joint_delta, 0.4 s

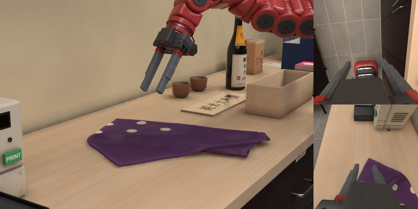R joints 20 16 23 16 54 -28 -30, 648 -554 171, 62 -6 -78, -12 -99 -2, 35. L joints 10 34 -22 -2 8 -30 33, 659 -49 193, 0 0 -100, 0 -100 0, 80. Torso joints 795. Camera 1584 57 407, -82 -52 -24, -54 84 1

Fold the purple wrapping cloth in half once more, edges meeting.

R485574458415361534356500 L501500499500501500501500
